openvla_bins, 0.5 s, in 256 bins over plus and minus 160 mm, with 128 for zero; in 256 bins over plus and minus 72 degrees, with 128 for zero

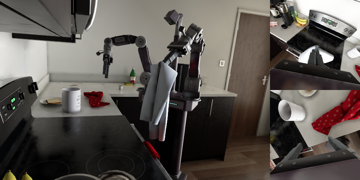R -226 -117 1478, -7 98 -18, -3 18 98, 109. L 148 -131 957, -65 70 -29, -57 -21 79, 5. Camera 1354, 7 -98 -20

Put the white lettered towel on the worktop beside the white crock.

192 112 35 110 69 144 253 95 106 171 124 153 136 10
